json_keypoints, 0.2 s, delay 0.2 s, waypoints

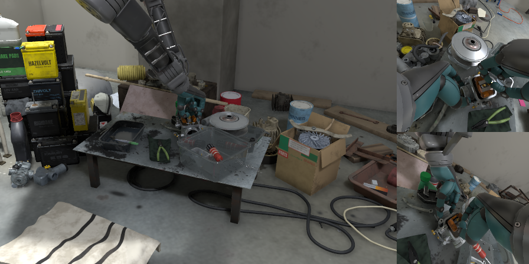R 490 10 99, 1 -1 -100, 76 64 0, 0, tips 19 37 106, 19 53 107, 6 45 65, -10 43 58. L 478 62 58, -28 -70 -66, -89 -8 46, 18, tips 16 -23 124, 15 -68 125, 6 -44 68, -10 -41 61. Base. Camera 459 -1126 639, 4 89 -46, 100 -4 2
{"right": {"points": [488.8, 11.3, 219.1, 482.0, 4.0, 99.1, 497.3, 16.9, 99.1], "thumb": [18.8, 36.8, 105.6], "index": [19.1, 52.8, 107.4], "middle": [6.3, 44.6, 65.1], "ring": [-10.2, 42.5, 58.1]}, "left": {"points": [511.4, 145.8, 137.7, 461.1, 60.7, 67.1, 494.7, 63.7, 49.7], "thumb": [15.6, -22.9, 124.1], "index": [15.5, -67.7, 124.7], "middle": [6.1, -44.1, 68.5], "ring": [-10.0, -41.4, 61.0]}, "base": [0.0, 0.0, 0.000]}

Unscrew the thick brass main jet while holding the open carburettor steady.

{"right": {"points": [488.0, 12.2, 216.0, 482.8, 3.5, 96.0, 494.2, 20.2, 96.0], "thumb": [19.2, 52.8, 96.6], "index": [22.0, 37.8, 97.3], "middle": [6.3, 44.8, 64.8], "ring": [-10.2, 42.4, 57.4]}, "left": {"points": [510.0, 147.9, 136.8, 466.4, 63.6, 62.5, 486.5, 65.3, 52.1], "thumb": [14.4, -27.7, 123.3], "index": [16.1, -64.7, 124.0], "middle": [6.1, -44.2, 68.5], "ring": [-9.9, -41.4, 61.9]}, "base": [0.1, 0.2, -0.001]}
